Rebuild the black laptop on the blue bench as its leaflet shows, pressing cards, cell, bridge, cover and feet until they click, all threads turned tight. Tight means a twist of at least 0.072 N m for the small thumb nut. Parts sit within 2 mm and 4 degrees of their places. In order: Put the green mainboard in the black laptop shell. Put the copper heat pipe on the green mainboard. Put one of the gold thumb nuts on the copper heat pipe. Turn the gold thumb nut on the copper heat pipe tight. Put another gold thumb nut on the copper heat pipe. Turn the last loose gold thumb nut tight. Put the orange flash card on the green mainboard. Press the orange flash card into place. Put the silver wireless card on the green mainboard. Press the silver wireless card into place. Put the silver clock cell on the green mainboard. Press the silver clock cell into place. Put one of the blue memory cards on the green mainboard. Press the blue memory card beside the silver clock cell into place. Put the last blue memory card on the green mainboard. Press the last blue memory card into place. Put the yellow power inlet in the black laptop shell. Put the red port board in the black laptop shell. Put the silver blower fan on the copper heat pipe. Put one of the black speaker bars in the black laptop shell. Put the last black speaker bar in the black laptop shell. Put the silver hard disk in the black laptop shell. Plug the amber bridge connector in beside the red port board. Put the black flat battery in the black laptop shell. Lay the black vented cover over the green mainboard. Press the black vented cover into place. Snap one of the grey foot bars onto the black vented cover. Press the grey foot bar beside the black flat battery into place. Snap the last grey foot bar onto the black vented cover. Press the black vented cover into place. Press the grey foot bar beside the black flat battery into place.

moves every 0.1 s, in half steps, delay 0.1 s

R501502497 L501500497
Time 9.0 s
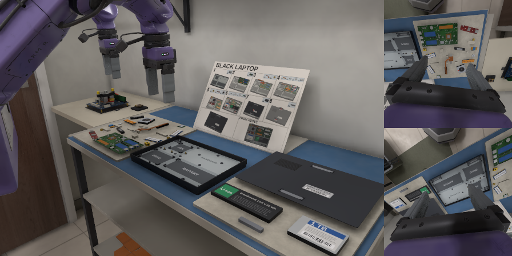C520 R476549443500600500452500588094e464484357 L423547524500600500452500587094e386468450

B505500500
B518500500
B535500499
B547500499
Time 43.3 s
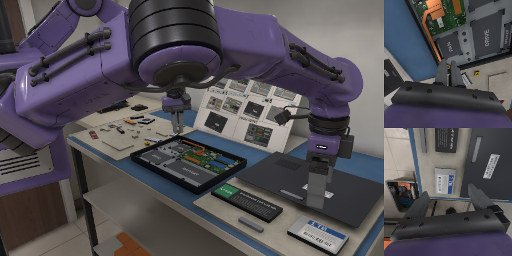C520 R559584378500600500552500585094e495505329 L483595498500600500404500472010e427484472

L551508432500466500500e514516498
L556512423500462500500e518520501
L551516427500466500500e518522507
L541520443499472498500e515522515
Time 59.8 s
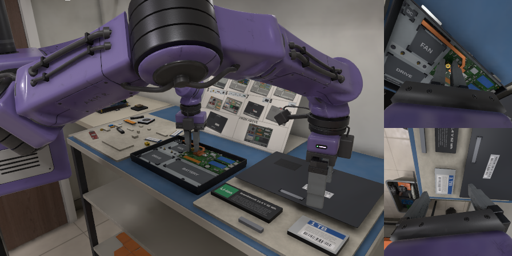C520 R558584378500600500552500585094e495505329 L494605482500600499600500493017e427514509

L502500499500348500500
L502502499500350500500
L502502499500350500500e499460478
L503502501500350500500
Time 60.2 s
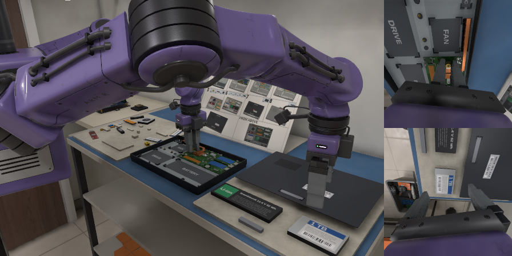C520 R558584378500600500552500585094e495505329 L494605482501600500572500569017e428507504

L503502501500348500500
L504500498500348500500e503462466
L504500498500348500500
L502500499500350500500
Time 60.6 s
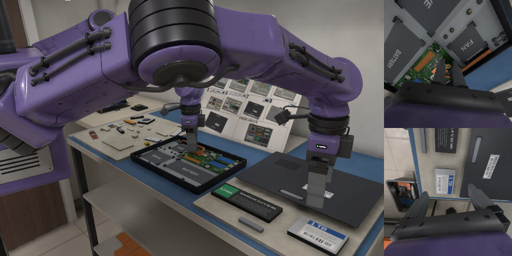C520 R558584378500600500552500585094e495505329 L495605482501600500497500600017e430501497

L503502501500350500500e505468461
L502502499500350500500
L502502499500348500500
L502502499500348500500
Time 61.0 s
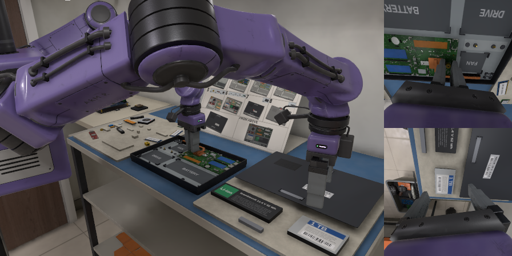C520 R559584378500600500552500585094e495505329 L494605482500600500425500566017e432496487

L502502499500348500500e503482457
L504500500500350500500
L502502499500350500500
L503500501500350500500
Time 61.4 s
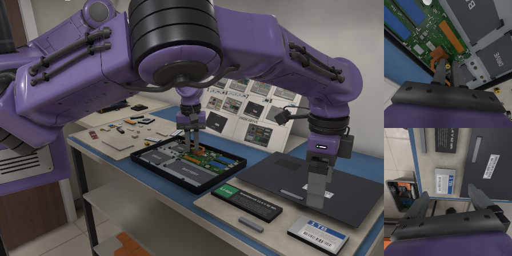C520 R558584378500600500552500585094e495505329 L494605482500600500401500488017e434494478

L502502499500348500500
L504502498500374500500
L504502498500418500500
hold
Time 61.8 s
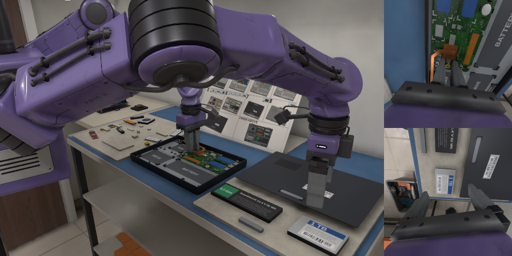C520 R558584378500600500552500585094e495505329 L494605482500600500433500426017e435494471

L502502499
hold
hold
L503504501500500500483
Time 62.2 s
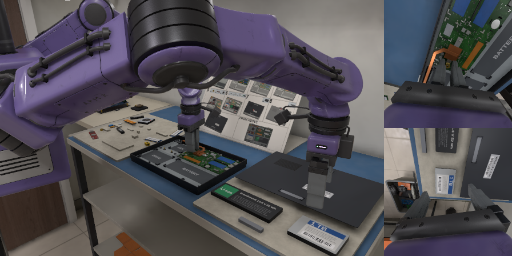C520 R558584378500600500552500585094e495505329 L494605482500600500446500416017e435494469

hold
hold
hold
L502504499501508502500
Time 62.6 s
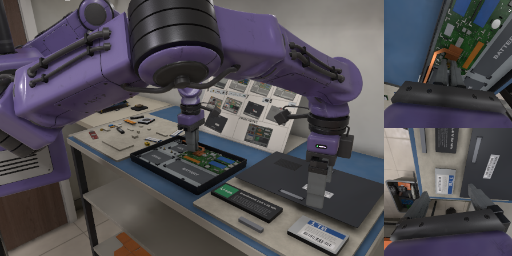C520 R558584378500600500552500585094e495505329 L494605482500600500446500416011e435494469

L502504499501546502500e493496534
L502504499500592500500
L502504499500628500500
L503504501500644500500
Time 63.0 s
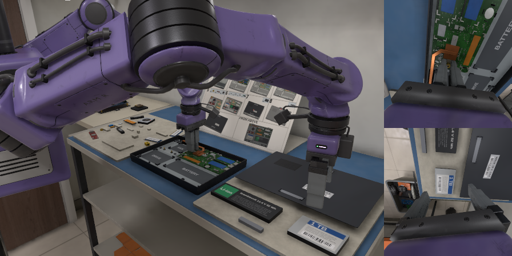C520 R558584378500600500552500585094e495505330 L494605482500600501419500442011e435494474

L504504500500648500500
L504504500500650500500e484508573
L504504500500650500500
L504504500500652500500
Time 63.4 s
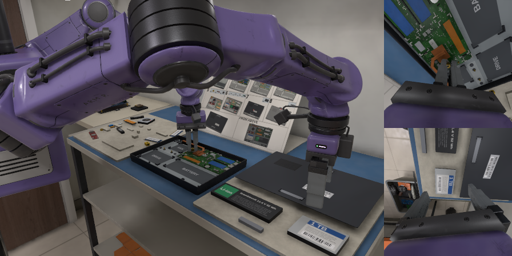C520 R558584378500600500552500585094e495505330 L494605482500600501402500520011e433495483

L504504498500652500500e480518574
L504504498500652500500
L504504498500650500500
L504504498500650500500e479532572
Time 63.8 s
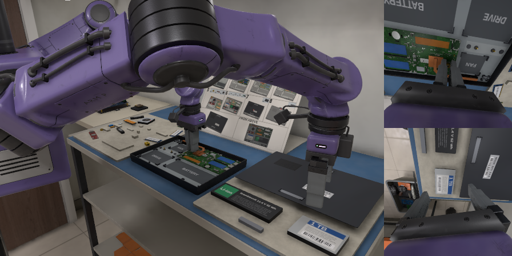C520 R558584378500600500552500585094e495505329 L494605482501600500449500586011e431498492

L504504498500650500500
L504504498500650500500
L504504498500650500500e476542565
L502504499501650502500
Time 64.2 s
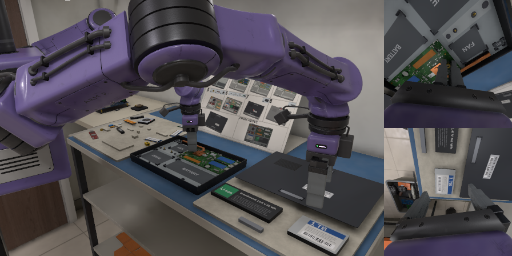C520 R558584378500600500552500585094e495505329 L494605482501600500529500596011e429504501

L502504499500652500500
L502504499500652500500e478546553
L504504498500652500500
L504504498500650500500
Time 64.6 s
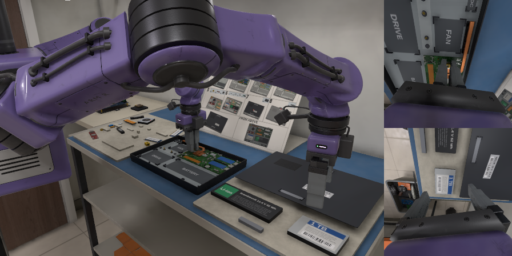C520 R558584378500600500552500585094e495505329 L494605482500600499590500543011e427511507

L502504499500650500500e477544543
L502504499500650500500
L501504497500652500500e479546537
L501504497500652500500
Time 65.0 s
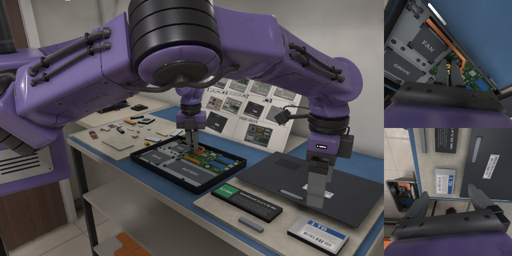C520 R559584378500600500552500585094e495505329 L495605482500600499596500472011e426516511

L501504497500652500500e476546535
L502504499500644500500
L502504499500604500500
L502504499500560500500
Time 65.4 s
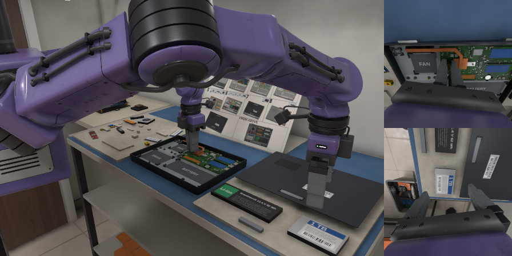C520 R558584378500600500552500585094e495505329 L494605482500600500540500408011e425523514

hold
hold
hold
hold
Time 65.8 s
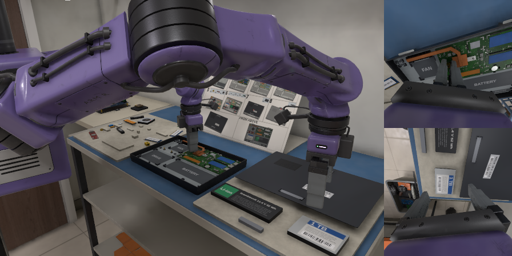C520 R558584378500600500552500585094e495505329 L494605482500600500530500405011e425524514

L502502499500500500510
L502502499500500500506
hold
hold
L503502497500476500500
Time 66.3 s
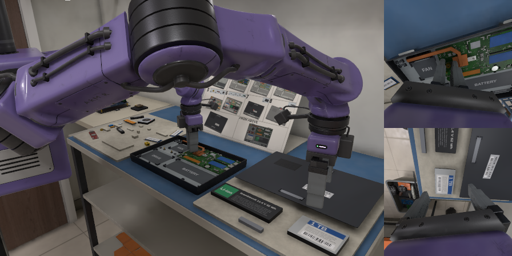C520 R559584378500600500552500585094e495505329 L494605482500600500530500405017e425524514

L503502497500430500500
L503502497500388500500e493476503
L502502499500362500500
L502502499500354500500
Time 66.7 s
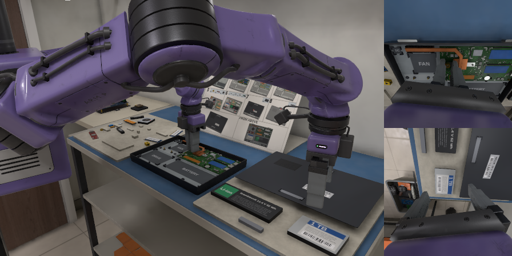C520 R559584378500600500552500585094e495505329 L495605482500600500563500422017e425521513

L502502499500350500500e494464496
L502502499500350500500
L502502499500348500500
L504500498500348500500e497462488
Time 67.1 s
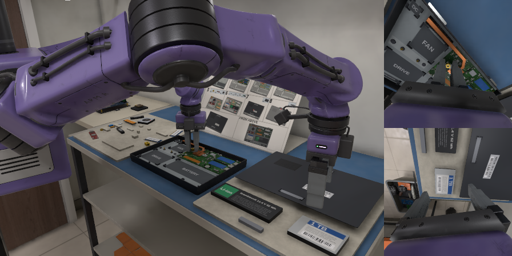C520 R558584378500600500552500585094e495505329 L495605482500600500600499493017e426516511

L504500498500348500500
L502502499498348501500
L502502499500348500500
L502502499500348500500e500458474
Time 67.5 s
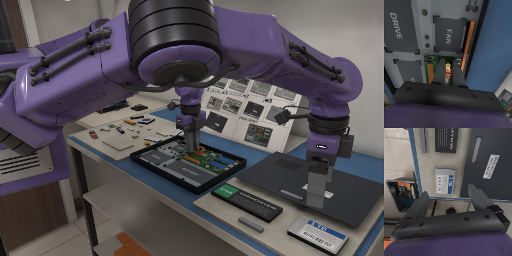C520 R558584378500600500552500585094e495505329 L494605482501600500564500576017e428507504

L502502499500350500500
L503502501500350500500
L503502501500350500500
L503500501500348500500e504466463
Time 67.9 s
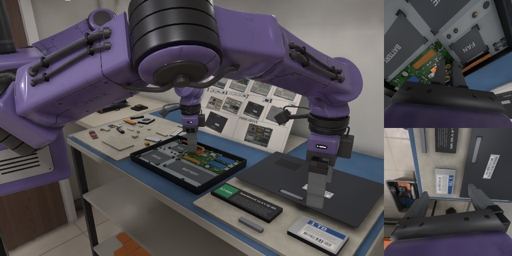C520 R558584378500600500552500585094e495505329 L494605482501600500487500599017e430501497

L502500499500348500500
L502500499500348500500
L502502499500350500500
L502502499500350500500e505478456
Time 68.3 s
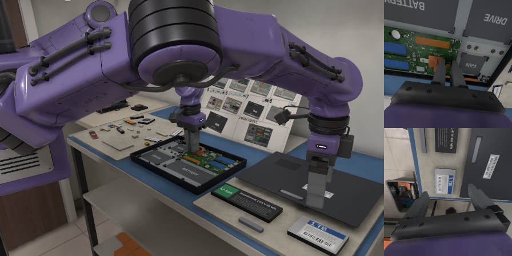C520 R558584378500600500552500585094e495505329 L494605482500600501418500557017e432496488

L504502498500350500500
L504502500500348500500
L502502499500348500500
L502502499500350500500e503490457
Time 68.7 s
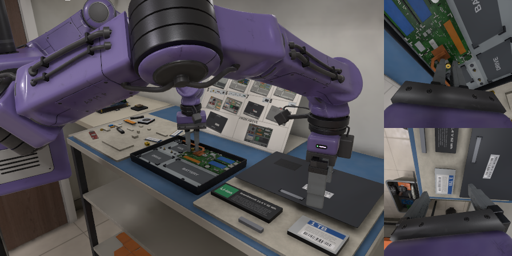C520 R558584378500600500552500585094e495505329 L494605482500600500403500477017e434494478

L502500499500350500500
L502502499500374500500
L504500498500418500500
L504502498
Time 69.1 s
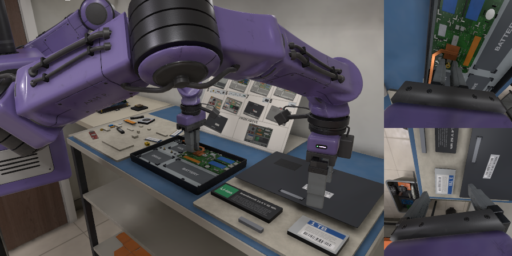C520 R558584378500600500552500585094e495505329 L494605482500600500441500419017e435494470

hold
hold
hold
L503504501500500500483
hold
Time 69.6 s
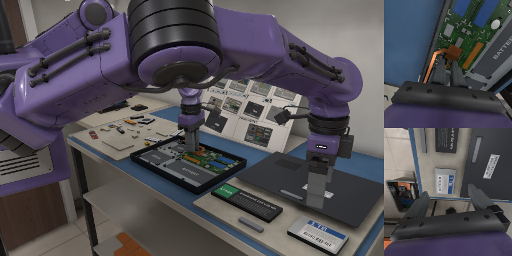C520 R558584378500600500552500585094e495505329 L494605482500600500446500416017e435494470

hold
hold
L502504499501508502500
L502504499501546502500
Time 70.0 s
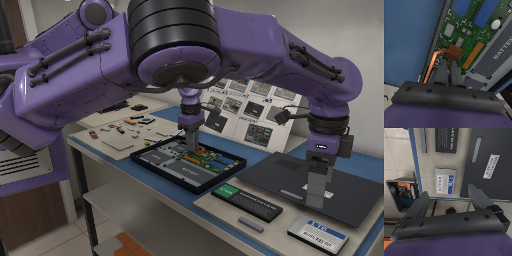C520 R558584378500600500552500585094e495505329 L495605482500600500446500416011e435494470

L502504499500592500500
L503504501500626500500e487498565
L503504501500644500500
L503504501500648500500
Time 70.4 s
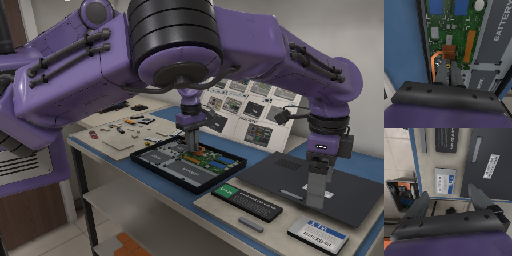C520 R558584378500600500552500585094e495505329 L494605482500600501409500459011e434494476

L503504501500650500500
L503504501500650500500e481510576
L504504500500652500500
L504504500499652503500
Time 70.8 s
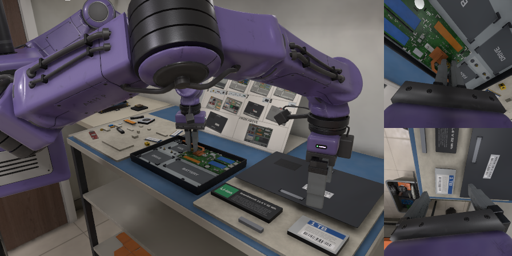C520 R558584378500600500552500585094e495505330 L494605482501600501408500540011e432496486

L504504500499652503500
L504504500501650502500e478528571
L504504498500650500500
L504504498500650500500
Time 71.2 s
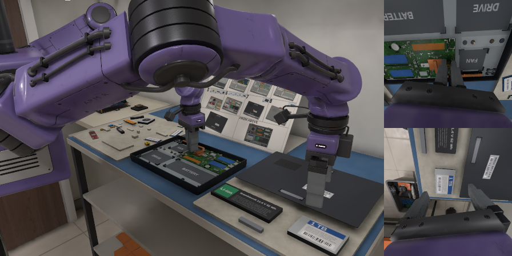C520 R558584378500600500552500585094e495505329 L494605482500600500468500595010e430500495

L504504498500650500500
L504504498500650500500e477540562
L504504498500650500500
L504504498500652500500
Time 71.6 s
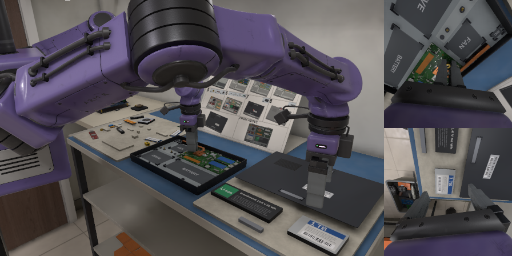C520 R558584378500600500552500585094e495505329 L494605482500600500548500588010e428506503

L504504498500652500500e476546554
L504504498500652500500
L503504497500650500500
L503504497500650500500e477544543
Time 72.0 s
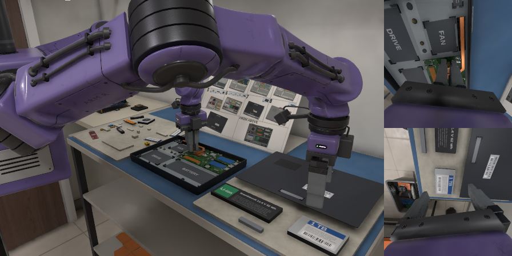C520 R558584378500600500552500585094e495505329 L494605482500600500594500533010e427511508

L501502497500650500500
L501502497500652500500
L502504499500652500500e480542533
L502504499500652500500
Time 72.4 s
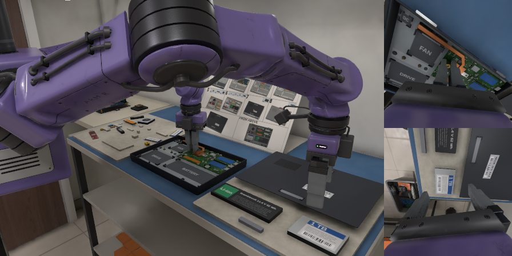C520 R559584378500600500552500585094e495505329 L495605482500600500583500444010e426519512

L502502499500644500500e480540529
L502502499500604500500
L502502499500560500500
hold
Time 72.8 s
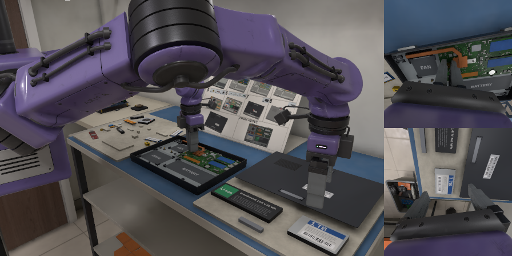C520 R559584378500600500552500585094e495505329 L495605482500600500536500407010e425523514

hold
hold
hold
L501502497500500500510
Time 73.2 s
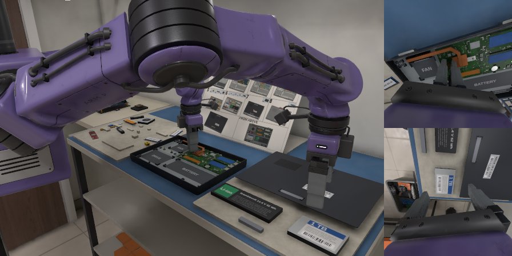C520 R559584378500600500552500585094e495505329 L495605482500600500530500405010e425524514

L501502497500500500506
hold
hold
L502502499500474500500
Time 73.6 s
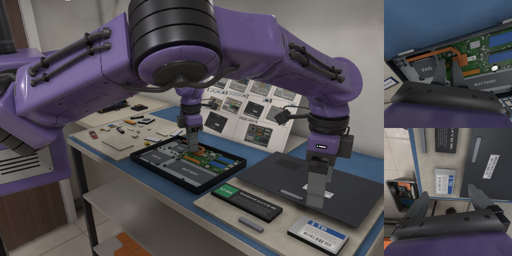C520 R558584378500600500552500585094e495505329 L494605482500600500530500405016e424524514

L502502499500430500500e491490508
L502502499500388500500
L504502498500364500500
L504502498500354500500e495468498
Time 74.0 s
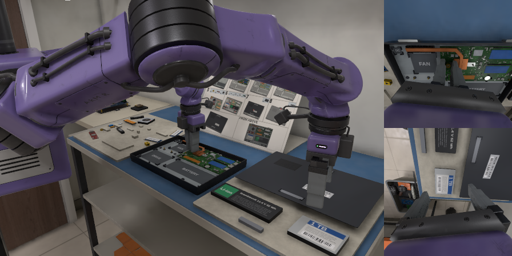C520 R558584378500600500552500585094e495505329 L494605482500600500570500429016e425520513

L504502498500350500500
L501502497498348501500
L502502499498348501500
L502502499498348501500e497460488
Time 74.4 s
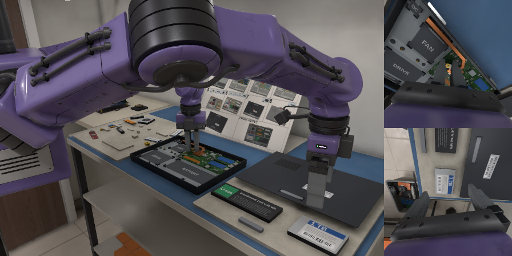C520 R559584378500600500552500585094e495505329 L494605482501600499600499504016e426514510

L502502499501350502500
L502502499501350502500e499462483
L502502499501348502500
L502500499500348500500
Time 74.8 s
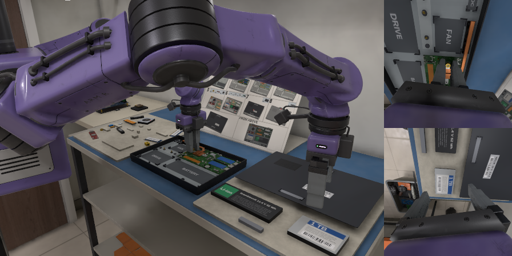C520 R559584378500600500552500585094e495505329 L494605482500600500565500576016e428508505

L502500499500348500500e501460471
L503500501500350500500
L503502501500350500500
L503502501500348500500e504466463
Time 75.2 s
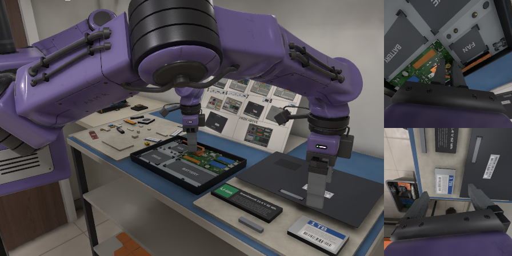C520 R558584378500600500552500585094e495505329 L494605482501600500487500599016e430501497

L504502498500348500500
L502502499500348500500
L502500499500350500500e505472456
L502502499500350500500
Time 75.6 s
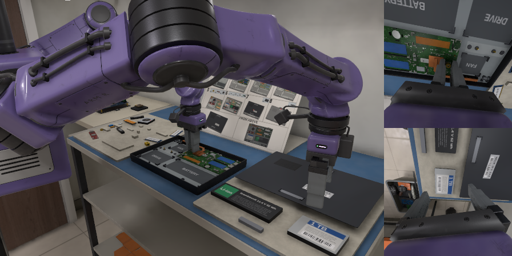C520 R559584378500600500552500585094e495505329 L494605482500600500418500557016e432497488

L504500498500350500500
L502502499500348500500e505484456
L503502501500348500500
L502502499500348500500
